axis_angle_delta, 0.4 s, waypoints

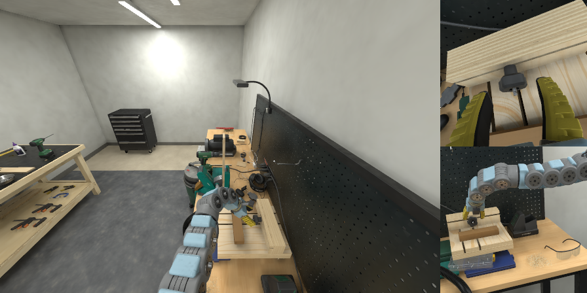R 793 280 1095, 50 -42 -76, -74 -67 -11, 65. Base. Camera 288 61 1811, 66 59 -47, 67 -75 0

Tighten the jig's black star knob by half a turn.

position: 2.1 -1.6 -3.0; rotation: 0.90 -0.41 -0.18 0.1; gripper: 6.1
base: 0.0 0.0 0.0
